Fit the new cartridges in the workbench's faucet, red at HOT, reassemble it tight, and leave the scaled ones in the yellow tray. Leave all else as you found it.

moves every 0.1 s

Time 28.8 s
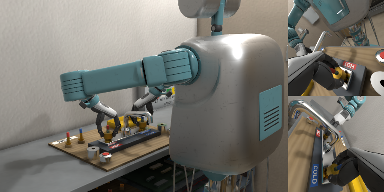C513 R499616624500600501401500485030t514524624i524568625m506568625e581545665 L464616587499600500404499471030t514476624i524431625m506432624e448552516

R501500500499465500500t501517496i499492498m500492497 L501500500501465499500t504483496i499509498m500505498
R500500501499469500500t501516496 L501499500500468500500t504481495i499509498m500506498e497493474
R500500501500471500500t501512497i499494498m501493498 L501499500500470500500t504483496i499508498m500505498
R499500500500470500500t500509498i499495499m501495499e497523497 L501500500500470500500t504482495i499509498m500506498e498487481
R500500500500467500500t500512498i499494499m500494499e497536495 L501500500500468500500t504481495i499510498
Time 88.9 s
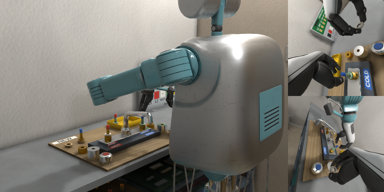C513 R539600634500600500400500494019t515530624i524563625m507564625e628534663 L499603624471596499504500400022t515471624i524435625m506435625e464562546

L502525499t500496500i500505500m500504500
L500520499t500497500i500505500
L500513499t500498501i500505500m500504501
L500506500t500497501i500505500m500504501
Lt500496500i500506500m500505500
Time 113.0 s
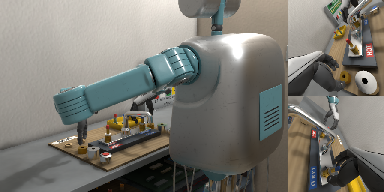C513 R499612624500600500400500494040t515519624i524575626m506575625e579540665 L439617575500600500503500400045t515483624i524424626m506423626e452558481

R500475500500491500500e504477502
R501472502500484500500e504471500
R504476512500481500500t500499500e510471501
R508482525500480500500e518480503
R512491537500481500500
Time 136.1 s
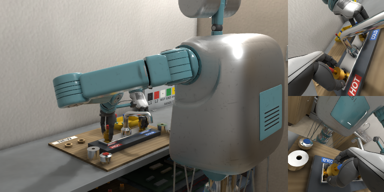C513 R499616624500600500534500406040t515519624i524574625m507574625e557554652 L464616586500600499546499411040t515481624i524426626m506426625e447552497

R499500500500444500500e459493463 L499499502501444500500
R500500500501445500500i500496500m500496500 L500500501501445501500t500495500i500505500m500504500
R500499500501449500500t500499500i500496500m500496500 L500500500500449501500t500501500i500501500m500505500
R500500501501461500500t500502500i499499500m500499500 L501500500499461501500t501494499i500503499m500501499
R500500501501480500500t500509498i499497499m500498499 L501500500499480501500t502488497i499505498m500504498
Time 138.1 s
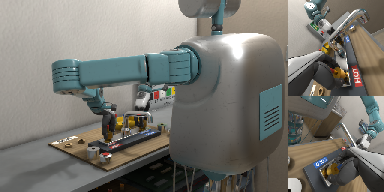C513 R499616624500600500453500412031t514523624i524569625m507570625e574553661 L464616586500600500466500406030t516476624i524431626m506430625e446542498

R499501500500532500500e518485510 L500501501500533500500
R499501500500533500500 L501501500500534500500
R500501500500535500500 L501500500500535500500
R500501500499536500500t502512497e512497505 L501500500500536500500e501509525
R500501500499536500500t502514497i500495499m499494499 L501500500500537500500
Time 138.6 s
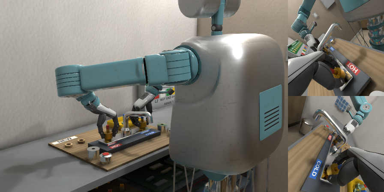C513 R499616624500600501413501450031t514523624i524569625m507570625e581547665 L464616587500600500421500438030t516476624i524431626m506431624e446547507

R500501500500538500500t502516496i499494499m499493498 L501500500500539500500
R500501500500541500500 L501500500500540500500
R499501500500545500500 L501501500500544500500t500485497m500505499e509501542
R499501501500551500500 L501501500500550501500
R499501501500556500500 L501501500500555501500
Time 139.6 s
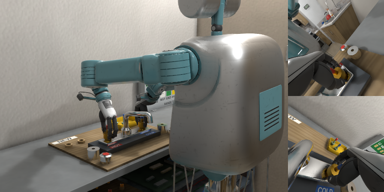C513 R499616624499600500457500590033t513521624i524569625m506570625e565569650 L464616587501600500444500583033t517478625i524430626m506431625e458548544

R501501500500465499500t501499500i500503500m500502500 L500500500500465501500t499502500i500498500m500497500e491501483
R501501501500450499500t500498500i500504500m500503500 L500500500500449500500t500502500i500498500m500497500
R501500501500444500500 L499500500500444500500t500503500i500497500m500497500
R501500500500442500500e535474523 L499501499500443500500e481501453
R501500500500445500500 L499500500500446500500t500501500i500498500
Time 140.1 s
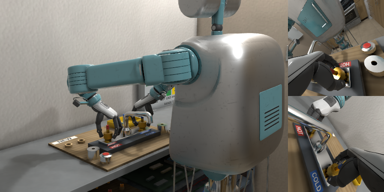C513 R499617624501600501402500518039t514519624i524574625m506574625e580558662 L464617587500600500400500504041t516482625i524426626m506426625e451549528

R500500500499451500500t501500500e511469512 L499499500500452500500
R500500500499456500500 L500499500501457500500t500499500
R500499501499461500500i500501500 L500500500501461500500e494494463
R499499502499464500500 L500500500501464499500
R498499502500466500500 L500500500500466499500t499500500
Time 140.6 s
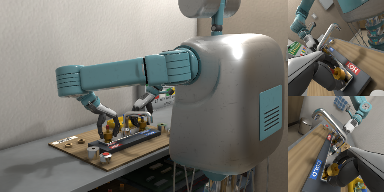C513 R499617624501600500412501452040t515519624i524574625m506574625e581545665 L464617587500600500420500440040t516481625i524426626m506426625e446547508

R499500501500467501500e491511495 L500500500500467500500e498486479
R500500499500468500500e492523493 L500500499500468500500
R501500499499469500500m501501500 L500499499500469500500
R500500499499469500500 L500500500500470500500
R499500500500469501500 L501500500500470499500e500495492
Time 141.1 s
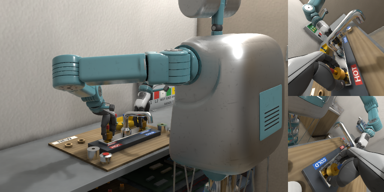C513 R499616624500600499458500409040t515519624i524575625m507575625e575553662 L464617587499600499470499404040t515481625i524426626m506426625e445539500

R500500500500468501500 L502500500500469499500e502514489
R500500500500468500500 L500500500500468500500e504528487
R500500500501467500500 L498500501500466501500e505533490
R499500500501460500500 L498500500500458501500
R499500500501451500500t500502500i500499500m500499500 L499500501501450501500t500497500i499503500m500501501
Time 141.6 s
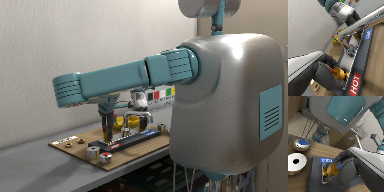C513 R499616624500600500514500401040t515519624i524575625m507575625e560554654 L464617586500600498527498404040t515481625i524426626m506426625e447551496

R500500500500446500500t500505500i500496500m500495500e457494465 L499499501501445501500t500494500i499506500m500504501
R500500500501444500500 L499499501501444500500i500506500m500505500
R500500501501447500500t500499500i500496500m500495500 L500499501500447500500t500495500i500502500m500506500
R500500500501453500500i500496500m500496500 L501500500500453501500t501494499i500503499m500502499e511518542
R500500501501483500500t500505499i500499500m500499500 L501501500499483501500t503488497i499505498m500503498
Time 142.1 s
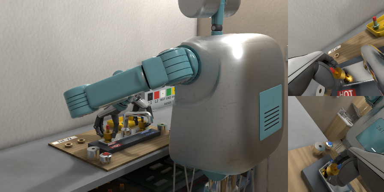C513 R499616623500600499590500457034t515521624i524570625m507570626e542552637 L464616587500600501595500469032t514477625i524430626m506429626e452564514

R500501501501520500500t501512498i499497499m499496498 L501501501499519501500t503483496i499508498m500506497
R500501501501544500500t501516497i499494499m499494498e521504525 L500500501499544500500t503485496
R500501501500554500500i499493498m499493497 L500500501500554500500t502484496i499509498m500507498
R500500501500556500500t502516497m500492498e539504538 L501500500500556500500i499509498e493474461
R500500500499556500500i499493499 L501501500500556499500
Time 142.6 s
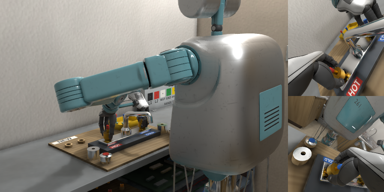C513 R499616624500600501539501408031t514524624i524570625m506570625e554553649 L464616586499600499551500414031t515476624i524430625m506431625e448555499

R500500500499550500500i499493499 L501501500500549499500e495471485
R501500500499541500500 L501500500501541499500
R500501500500536500500e531498517 L501500500500536499500
R500501500500535500500 L501500500500535500500
R500500500500534501500 L501500501500534500500
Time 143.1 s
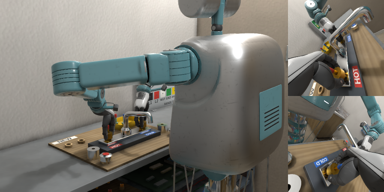C513 R499616624500600501458501409031t514524624i524570625m506569625e572553660 L464617586500600500472500404031t515476624i524430625m506431625e446543497

R500501500500533500500e521486512 L501500501500534500500
R500501500500534500500 L501500500500534500500
R500501500500535500500 L501500500500535500500e501510518
R501501500499535500500e512492505 L501500500500536499500
R501501499499535500500e512505503 L501500500500536499500
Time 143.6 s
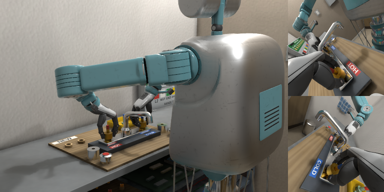C513 R499616624500600501416501445031t514523624i524569625m506569625e581546665 L464617587500600500425500434031t516476624i524430625m506431625e446547506

R500501499499537500500 L501500500500538500500
R500501500500540500500 L501500500500540501500e505503536
R500501500500543500500t504516496 L501500500500542500500
R499501500500549500500 L501500500500548500500
R499501500500555500500 L501500500500554501500e515499549
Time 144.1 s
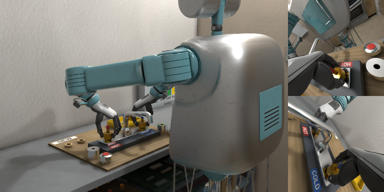C513 R499617624500600500404500526031t513523624i524569625m506569625e582556663 L464617587501600500401501513031t516477624i524431625m506432625e450550525

R499501500500557500500 L501500499500557501500
R499501500501557500500t504512497i499496499m500494498 L500500499500557501500t500487497i499506499m500504499
R499501500501554499500t501504500i500499500m500498500e461521470 L500500499499553501500t500496500i500502500m500501500e516494533
R500501500501543499500t501500500i500501500m500501500 L500500500499542501500t499500500i500499500m500499500
R500501500501507499500t500499500i500502500m500502500 L500500500499506501500t499501500i500499500m500498500
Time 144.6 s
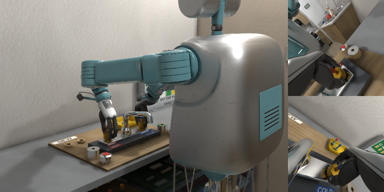C513 R498617624499600500457500590034t513522625i524569625m506570626e565568651 L465617587501600500445500584033t517478625i524429626m506431625e458548544

R501501500500470499500t500499500i500503500m500502500 L499501499500469501500t499501500i500498500m500498500e491502485
R501500500500449500500t500498500i500503500m500502500 L499501499500449501500t500502500i500498500m500497500
R501500500500444500500t500497500i500503500m500503500e538475528 L499500500500444500500t501502500i500497500m500497500
R501500500500442500500 L499500500500443500500
R500499500500443500500t501499500i500502500m500502500 L499500499500444500500m500498500e483499449
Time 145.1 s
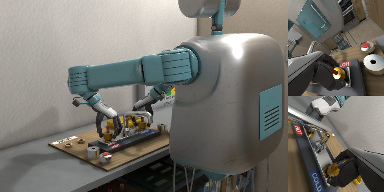C513 R499617624500600500402500520041t513518625i524573625m506574625e580559661 L464617587500600500400500507039t516481625i524426626m506427625e451550529

R500499500500450500500e513471512 L500499500500450500500t499500500
R500499501499457500500t501501500e501468508 L500499500501457500500
R500499501499461500500t501504500i500497500m500497500 L500499500501461500500t499496500i500503500m500503500
R499500502499465500500t501506500i500495500m500495500e490475501 L499500499501464499500t499494500i500506500m500505500
R498499502500467500500t501506500m500495500 L499500500500466499500t500494500
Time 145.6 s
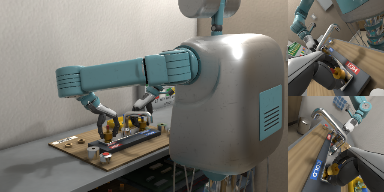C513 R499617624500600500414501449034t515522625i524571625m506571626e581544665 L464617587500600500423500437033t515478625i524429626m506429625e446547508

R498499501500468500500t501505500i500495500m500498500e491509496 L500501500500467500500t500498499i500502499m500502500e498488479
R500500500499468500500t500504499i500499500m500499499e493525494 L500500500500468500500t502493498i499503499m500502499
R500500499499468501500t499510497i500496499m500496498 L500500500500469500500t502487497i499505499m500504499
R500500499500468501500t500516496i499494498m500493497 L501500500500469500500t503483496i499508499m500506498
R500499499500471500500i499493498 L501499500500471499500i499508498e500494491
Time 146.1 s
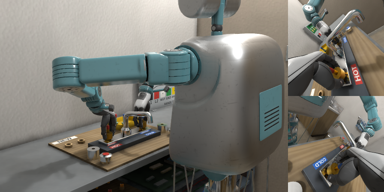C513 R499617624500600500456500410031t516524624i524570625m506570625e575552662 L464617587499600499469499405031t514476624i524431625m506431625e445540500

R500499499500481500500t500516496m500493498 L501499500501482499500t503484496i499508498m500507498
hold
hold
Rt499516496
R500499499500501500500t500519495i499492498m500492498 Lt505481495i499509498m499508497
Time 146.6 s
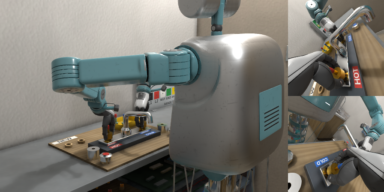C513 R499617624500600500466500406031t516524624i524569625m507570625e572553660 L464617587500600500479500402030t514476624i524431625m507431625e446541498

R500499499500507500500t501527491i499488497m499488496 L501499500499506500500t505473492i498513497m499512496
R500499499500514500500t501528491i499487497m499487496 L501500500499514500500t506471491i498514496m499512495
R500499500501522500500t502529491 L501500501500523500500i498515496m500513495
R499499500501529500500 L501500500500529500500
R499499500500533500500 L501500500500532500500
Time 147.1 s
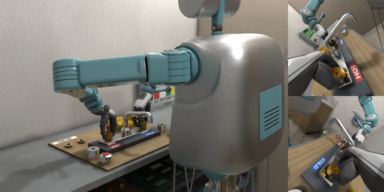C513 R499617624501600500435501424029t514525624i525569625m506569625e577551663 L464617587499600500447500415029t516476624i524431625m506432624e445542501

R500500500500533501500t504526492m500488496e513484507 L502500500500534499500
R500500500500533501500 L502499500500535499500t502473491m500511496
R500500500500533500500t503524492i497490497m500490496 L502499500500534499500
R500500499500534499500t503523493 L502500500499534499500t502474492i498514496m500510496
R500500499500534500500m500490497 L501499500499534500500e504503531
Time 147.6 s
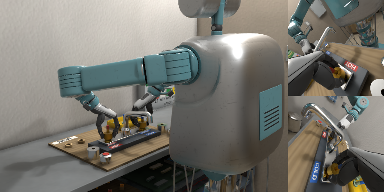C513 R499617624501600501405501468030t513525624i524569625m506569625e582547665 L464617587500600500410500455030t516476624i524431625m506432625e447548512

R499500500500534501500 L501499499500534500500
R499499501500535501500t505525492i498489497m500489496 L501500499500534500500t502475493i499513497m499510497
R499499501500535500500 L501500499500534499500t502476493
R499499501500534500500 L501499499499534500500m500509497e509498532
R499499500500534500500 L501500499499534500500
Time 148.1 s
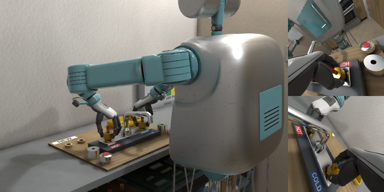C513 R499617624500600500404500529030t513524624i524569625m506569625e580557662 L464617587500600500401500515030t516476624i524431626m506432625e451549528

R499499501500534500500 L501500499499534500500t501477493i498512497
R499499501500534500500e476512485 L500500499500534500500t501478494m500508497
R499499501501534500500 L500500499500534500500i499511497
R499499501501534500500t506526492 L500499499500534500500i499511497e510495522
R499499501501533499500 L500499499499532500500
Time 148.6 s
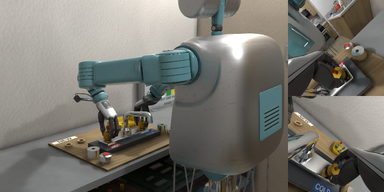C513 R499617624499600500443500582029t512524624i524568625m506569625e568565654 L464617587501600501432500574030t517476625i524431626m506432625e457548541

R500499501500524499500 L500500499499523501500
R500500500500493500500 L500500500500494500500
Rt509525492
Lt498478494
R499500500500500500500
hold
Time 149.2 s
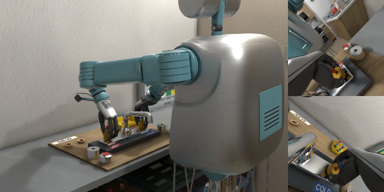C513 R499617624499600500443500582030t515524624i524569625m506569625e567566653 L464617587500600500433500574030t515476624i524431625m506432625e457548542

L500500500500501500500t501477493i498512497
L500500500500507500500
L500499500500514500500
L500500500500517500500t501476493i499513497m500509497
L500500500500516500500t499476492e504495507
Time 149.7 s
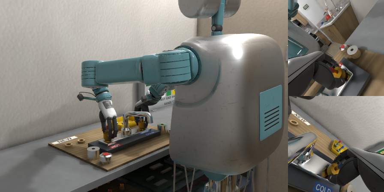C513 R499617624499600500443500582030t515524624i524569625m506569625e567566653 L464617587501600500448500585030t518476624i524430626m506432625e458548544

R500500500 L499500500500494500500i499514496
Lt497476493
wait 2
L500500500
Rt502515496i499493498m500494498 Lt500486497i499507498m500506498
Rt500501500i500499500m500499500 Lt500499500i500501500m500501500
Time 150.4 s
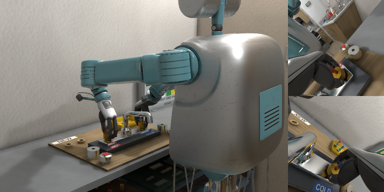C513 R499617624499600500443500582030t515525624i524569625m506569625e568566653 L464617587501600500441500581030t515476624i524431625m506432625e458548543

R499499500500500499500t500499500i500501500m500501500 L500499500t500501500i500499500m500499500
Rt500499500i500502500m500502500 L500498500t500501500i500498500m500498500
R500494500t501499500i500502500m500502500 L500494500t500501500i500498500m500498500
R500484500t501498500i500503500m500502500 L500485500t500502500i500498500m500498500
R500475500500497500500t501492500i500508500m500507500 L500475500499497501500t500508500i500493500m500493500
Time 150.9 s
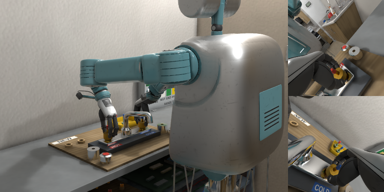C513 R499614624500600500443500582036t515521624i524572625m506572625e567564654 L464614587501600501441500581036t515479625i524427626m506429625e457546543

R500467500500489500500t500488500i500511500m500511500 L500467500499489501500t500511500i500489500m500488500
R505467503500482500500t500491500i500508500 L498468495500483500500i499492500
R516475509500480500500 L492475484500480499500m500495500
R527485516500480500500t500499500m501501500e545483524 L486486471500480499500
R538495523500480500500e562484524 L481494460500480500500
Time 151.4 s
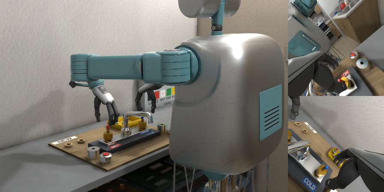C513 R503601626500600500424500565057t515511624i524582625m506583625e579555662 L462601583500600500423500563057t515489625i524418626m506417625e451540531

R541506525500480500500 L480506456500480500500
R538521522500480500500 L481521460500480500500e491506453
R528531517500481499500 L486531470499480499500e496510465
R515534510499481499500 L492533484499480499500
R505529504499480500500 L496530494500480500500
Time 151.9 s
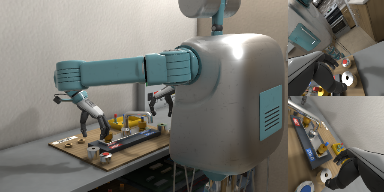C513 R521609637500600501406500534057t515510624i524582625m507583625e608553666 L453609564500600500405500531057t515489625i523418626m506417625e446544509

R501520501500480500500 L498520499500481500500
R501511500500480500500 L500511499500479500500
R500504500500480500500 L500504500500475500500
R500501500500484500500 L500501500500477500500
R499500500500491500500 L500500500501487500500
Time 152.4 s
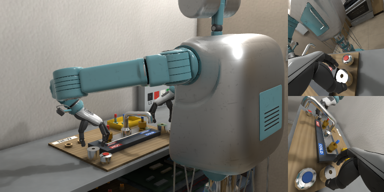C513 R522616637500600500400500496057t515510624i524582625m507583625e611552666 L452617563500600500401500487057t515489625i523418626m506417625e446547500

R500501500 L500501500
hold
hold
hold
R500509500t500501500m500499500 L500509500t500499500i500501500m500501500e500500503
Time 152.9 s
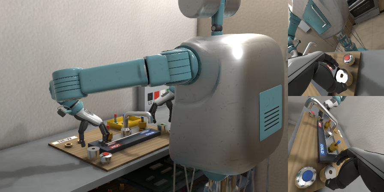C513 R522617637500600500400500493057t515510624i524582625m507583625e611551666 L452617563500600500401500484057t515489625i523418626m506417625e446548499

R500517501t500503500i500497500m500497500 L500517500t500496500i500502500m500503500
R501519501t500509500i500491500m500492500 L500518500t500491500i500508500m500508500
R500514501t500512500i500488500m500488500 L500514500t500488500i500512500m500512500
R500508500t500511500i500490500m500489500 L499508500t500489500i500511500m500511500
Rt501502500i499500500m500500499 Lt500498499i500500499m500499499
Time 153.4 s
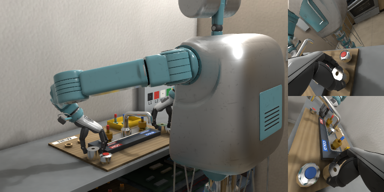C513 R522624637500600500400500493042t514517625i525574626m507574626e611555665 L452624563501600500401501484042t515483625i524426626m506427626e447550501

Rt501509498i499498499m499499498 Lt501491498i499500499m500500498
R501501500t502515497i499495499m499496498 L500501500t501484497i499503499m500503498
R500494500 L500494500t501486498i499506499m500505499
R500486500t502516497i499491499m500492499 L500486499500499500500t501485498i499510499m500509499
R500478500t501515497e502487503 L500478500500492500500t501486497
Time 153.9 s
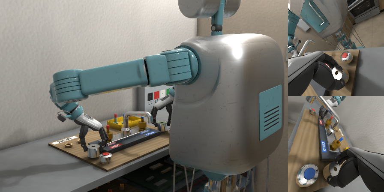C513 R522620638500600500400500493041t515519624i524575626m506575625e611554666 L452620563500600500402500482041t516481624i524425625m506425625e446549500

R500472500i499490498e502485503 L500472500500484500500m500509498
R498463499e502484503 L501464501500481500500t501485497
R496456498e499482503 L502456504500480500500
R490453494e490480504 L506452511500480500500
R481455488e479482505 L510454520500480500500
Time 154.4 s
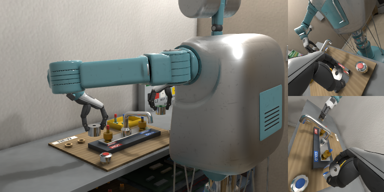C513 R519599636500600500400500493041t515518624i524574625m506574625e610545667 L454599566500600500414500449041t516481624i524425626m506426625e447540490

R469467481e461489503 L515467532500480499500
R461482477e451496500 L519482540500480499500
R461494477e451502496 L520494540500480499500
R468500480e460504494 L517500534500480500500
R479503486e474503495 L512504522500480500500
